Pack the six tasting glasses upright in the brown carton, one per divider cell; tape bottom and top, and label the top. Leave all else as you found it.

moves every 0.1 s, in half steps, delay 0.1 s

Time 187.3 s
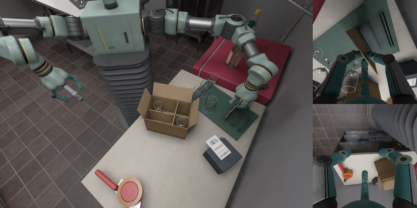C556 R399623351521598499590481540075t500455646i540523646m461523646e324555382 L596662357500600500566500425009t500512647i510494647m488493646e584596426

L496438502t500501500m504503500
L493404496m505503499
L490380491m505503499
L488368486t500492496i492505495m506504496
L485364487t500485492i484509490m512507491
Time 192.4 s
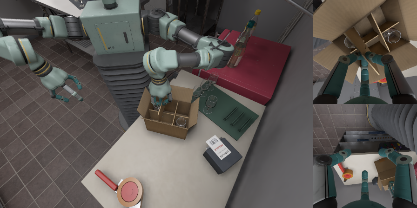C556 R399623351521598499590481540075t500455646i540523646m461523646e324555382 L497638347503600497595496468000t500509646i505496645m494496645e557596378

L500552503e497546503
L501548501e499540504
L501542501
L501538501t501484490i483512486
L500540503
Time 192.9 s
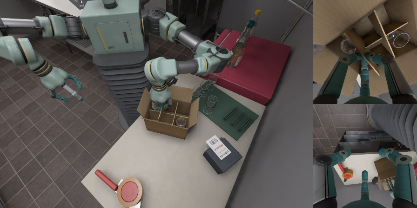C556 R399623351521598499590481540075t500455646i540523646m461523646e324555382 L497648347503600497595496469000t500509646i505496645m494496645e557603379

L500542503500502500500
L502544504t501484491i483511488
L503532503t501483491m517510488
L503518503t501483491
Lt501484490m517510487
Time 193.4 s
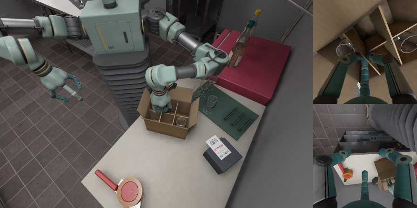C556 R399623351521598499590481540075t500455646i540523646m461523646e324555382 L497655347503600497595496468000t500509646i505495645m494496645e557608380

Lt501484490i483512487
Lt501484490
Lt501484491
Lt501492496i491506494m509506494
Lt500501500i499500500m501500500
L503494503t500502500i501499500m499499500
L503484503t500503500i502499500m498499500
L501472501t500503500i503499500m497499500
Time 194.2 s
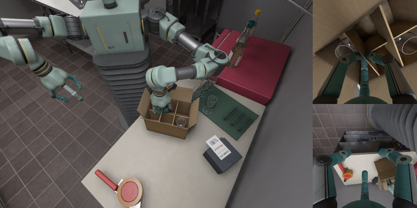C556 R399623351521598499590481540075t500455646i540523646m461523646e324555382 L497656347503600497595496468003t500511646i506494646m493494646e558609380

L500462503t500507500i508497500m493497500
L500460503500504500500t500516500i518492500m483492500
L506466503500508500500t500523500i523489500m478488500
L510474501501516501500t500520501i520490501m480489501
L516484501501522501500t500512500
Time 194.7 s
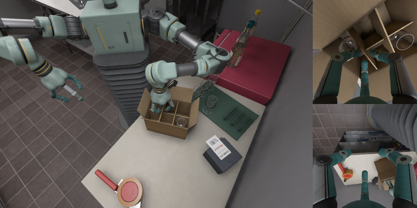C556 R399623351521598499590481540075t500455646i540523646m461523646e324555382 L498650347503600497594496466035t500527646i521487646m479487646e558604380

L520490499501526501500t500505500
L521496500501528501500
L521496500501528501500
L521496500501530501500
L521496500501530501500
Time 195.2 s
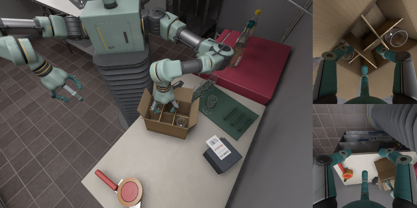C556 R399623351521598499590481540075t500455646i540523646m461523646e324555382 L501648347502600498587498450061t500539647i533481647m467480647e561602382

L521496500501530501500
L520496499501530501500
L520496499501530501500
L518496501503524500500
hold
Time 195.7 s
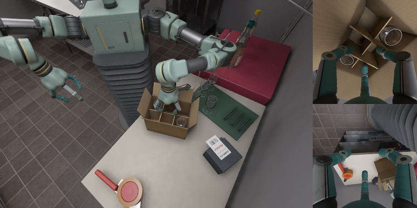C556 R399623351521598499590481540075t500455646i540523646m461523646e324555382 L506648347500600499574499432061t500539647i533481647m467480647e564600385

hold
hold
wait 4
L497498503
hold
hold
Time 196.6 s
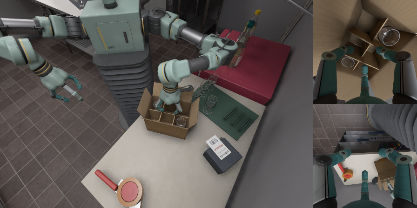C556 R399623351521598499590481540075t500455646i540523646m461523646e324555382 L507648346500600500569500428061t500539647i533481647m467480647e564599386

hold
L499506501
L499514501
L499522501
L499524501
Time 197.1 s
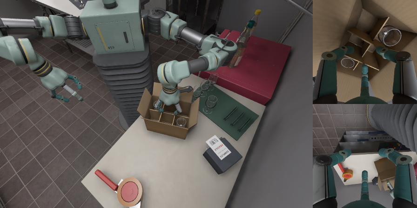C556 R399623351521598499590481540075t500455646i540523646m461523646e324555382 L507649346500600500569500428061t500539647i533481647m467480647e564599386

L499526501
L499532504
L500536506
L502538504m499500501
L502536504
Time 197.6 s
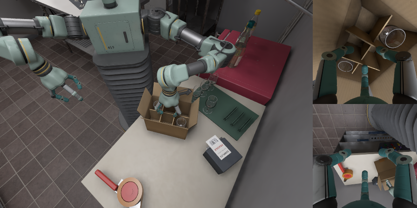C556 R399623351521598499590481540075t500455646i540523646m461523646e324555382 L506654346500600499569499428061t500539646i533481647m467481646e564602386

L502532504m498500501
Lt500501501
Lm498500501
L502518504
Lm498499501
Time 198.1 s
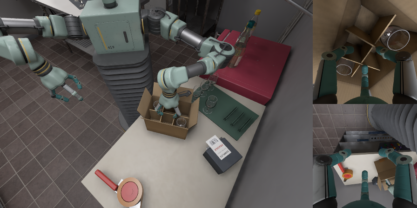C556 R399623352521598499590481540075t500455646i540523646m461523646e324555382 L506657346500600498569498428061t500539646i533481647m467481646e564604386

hold
Lt500502501
Lm497499501
hold
Lt500496501i496502500m503502501
L503516506
L502498507
L502470507t500497499i497502499m503503499
L500434506t500491498i490506497m510507497
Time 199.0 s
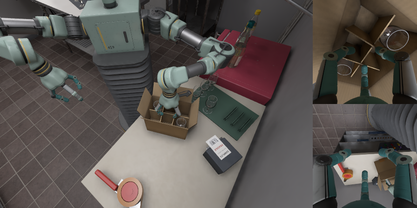C556 R399623351521598499590481540075t500455646i540523646m461523646e324555382 L506656346500600498570498428057t500536647i530482647m468480647e564604386

L499396501t500499500i500501500m501501500
L506374505i502499501
L519368509
L553388519
L598426532
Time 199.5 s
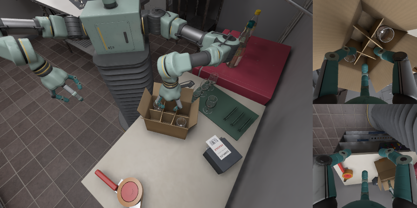C556 R399623351521598499590481540075t500455646i540523646m461523646e324555382 L508638346501600500569499428050t500533647i528484647m471483646e564593385

L637464543
L658492552
L661514554
L657534553
L651554551
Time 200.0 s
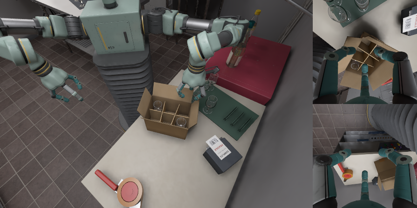C556 R399623351521598499590481540075t500455646i540523646m461523646e324555382 L534629354500600500569500428052t500534647i529483647m470483647e578587407

L645568548
L622578541
L588588531
L549578520
L520550510
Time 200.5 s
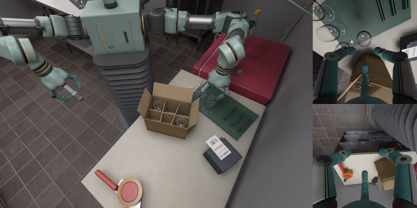C556 R399623351521598499590481540075t500455646i540523646m461523646e324555382 L562644363500600500569500428052t500534647i529483647m470483647e585592429

hold
hold
hold
hold
hold
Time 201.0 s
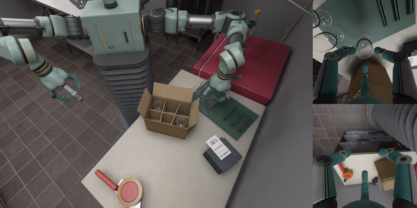C556 R399623351521598499590481540075t500455646i540523646m461523646e324555382 L565650364500600500569500428052t500534647i529483647m470483647e585593431

hold
hold
L497496500
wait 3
L497510503
L499522504
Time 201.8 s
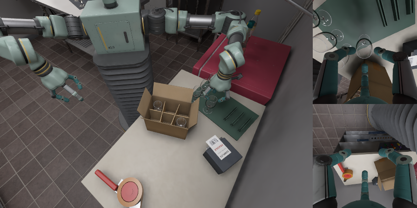C556 R399623351521598499590481540075t500455646i540523646m461523646e324555382 L565650363500600500569500428052t500534647i529483647m470483647e585593431

L499528504
L500526503
L499518501
L499512501
hold
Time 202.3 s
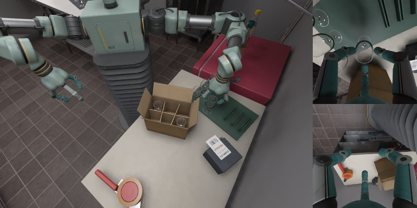C556 R399623351521598499590481540075t500455646i540523646m461523646e324555382 L565656364500600500569500428052t500534647i529483647m470483647e585594431

hold
L497498503
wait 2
Lt500495500i495503500m504503500
hold
Lt500495500m504503500
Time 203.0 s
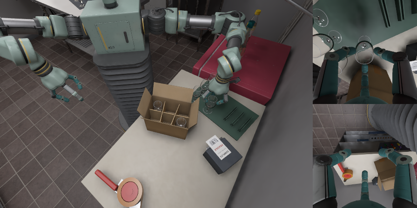C556 R399623351521598499590481540075t500455646i540523646m461523646e324555382 L565657364500600500569500428047t500531647i527484647m472484647e585594431

Lt500495500i495503500m504502500
Lt500498499i497501499m502501499
Lt500495498i493504497m506503498
Lt500492497i489506495m510506496
Lt500491497i488507495m512507496
hold
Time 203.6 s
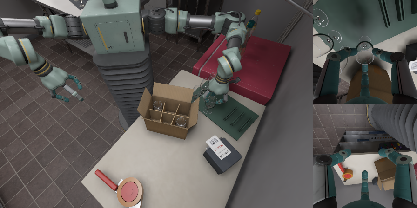C556 R399623351521598499590481540075t500455646i540523646m461523646e324555382 L565657364500600500569500428041t500528647i524486646m474486646e585594431

Lm511506496
hold
L499494501
L499474501
L499440501
L499408501
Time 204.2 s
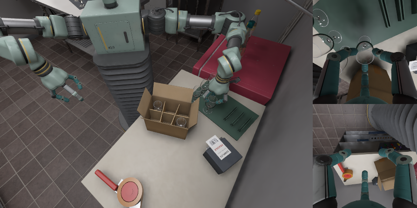C556 R399623351521598499590481540075t500455646i540523646m461523646e324555382 L565656364500600500569500428041t500528647i524486646m475486646e585594431

L497390503
L497386503
L496386502
L490386499
L480384493
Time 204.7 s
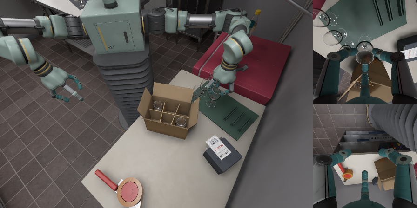C556 R399623351521598499590481540075t500455646i540523646m461523646e324555382 L565635364500600500569499428041t500528647i524486646m475486646e585590430

L462384485
L441384476e480440436
L421390469e471422428
L405400462e464414424
L392420459500500500500e458426419
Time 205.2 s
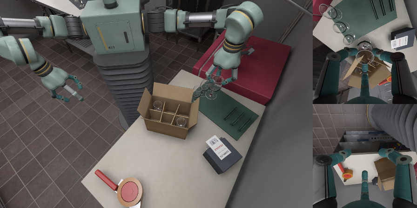C556 R399623351521598499590481540075t500455646i540523646m461523646e324555382 L557612360500600500569500428041t500528647i524486646m475486646e582581420

L379448455
L372472454
L366488451
L366494451
L366498451
